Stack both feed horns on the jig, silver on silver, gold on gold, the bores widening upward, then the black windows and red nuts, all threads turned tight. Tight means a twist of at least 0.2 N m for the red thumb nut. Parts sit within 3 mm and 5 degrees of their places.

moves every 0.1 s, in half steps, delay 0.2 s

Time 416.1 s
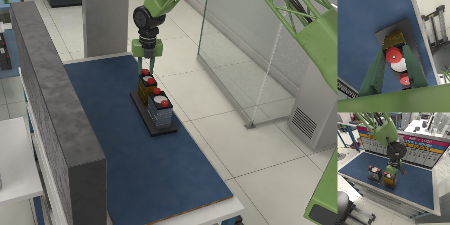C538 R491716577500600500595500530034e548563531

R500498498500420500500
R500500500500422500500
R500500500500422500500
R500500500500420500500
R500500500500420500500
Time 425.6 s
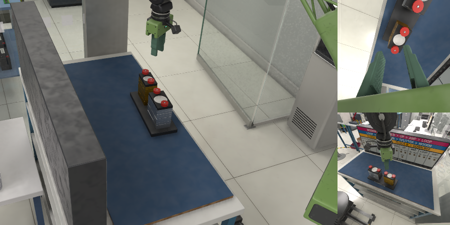C538 R501687569500600500452500412036e563540519

hold
hold
hold
hold
hold
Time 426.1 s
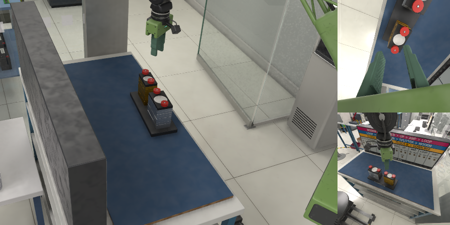C538 R500687569500600500452500412036e562540519

done
